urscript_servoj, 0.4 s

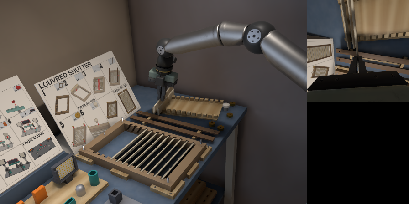R joints 21 57 24 53 -21 63 78, 753 -123 908, 17 1 -99, -97 -19 -16, 5. Torso joints 474. Base. Camera 118 818 1459, 52 -73 -45, -83 -55 -8
servoj([0.3654, 1.0013, 0.4245, 0.9314, -0.3606, 1.1056, 1.3649])
rq_move(244)
set_torso([0.474])
set_base([0.000, 0.000, 0.0000])

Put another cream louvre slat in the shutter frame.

servoj([0.1922, 0.8340, 0.3032, 1.2706, -0.4306, 0.7622, 1.6878])
rq_move(255)
set_base([0.000, 0.000, -0.0001])
